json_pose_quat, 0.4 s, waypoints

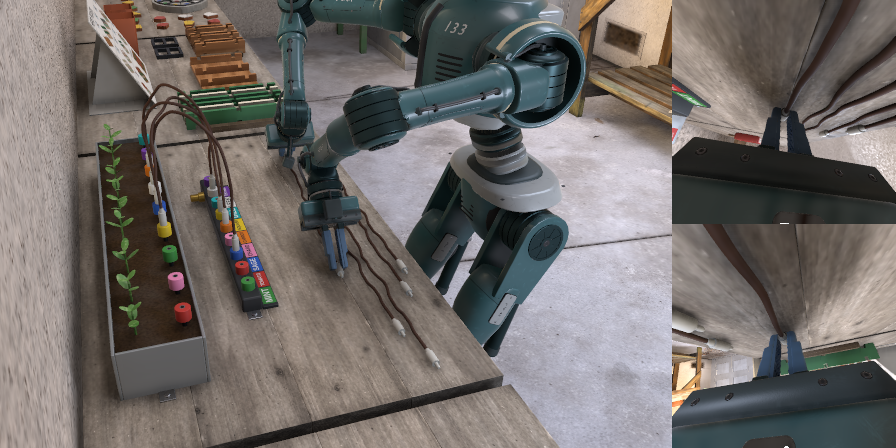R 348 -353 21, -6 -69 -72, 100 -8 0, 11. L 383 168 21, 4 69 -73, -100 5 -1, 11. Base. Camera 729 1196 744, -27 -82 -51, -95 31 0
{"right": {"position": [0.348, -0.353, 0.021], "rotation": [0.252, 0.682, 0.629, -0.273], "gripper": 0.011}, "left": {"position": [0.383, 0.168, 0.021], "rotation": [0.271, -0.640, 0.674, 0.252], "gripper": 0.011}, "base": [0.000, 0.000, 0.000]}

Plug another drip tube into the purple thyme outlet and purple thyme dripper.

{"right": {"position": [0.364, -0.354, 0.074], "rotation": [0.121, 0.775, 0.612, -0.099], "gripper": 0.000}, "left": {"position": [0.400, 0.169, 0.074], "rotation": [0.145, -0.742, 0.650, 0.076], "gripper": 0.000}}
